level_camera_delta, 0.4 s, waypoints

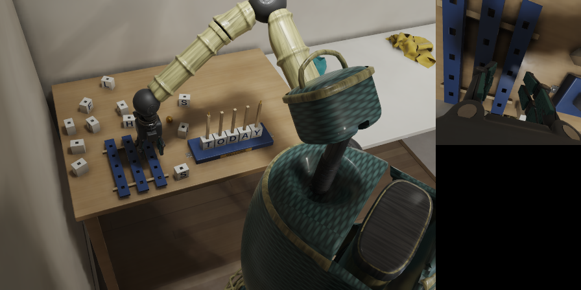R -171 1114 958, -1 100 0, 93 0 37, 56. Base. Camera 1178, 5 75 67, 100 -6 0

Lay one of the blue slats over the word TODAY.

R503535502 B500500500
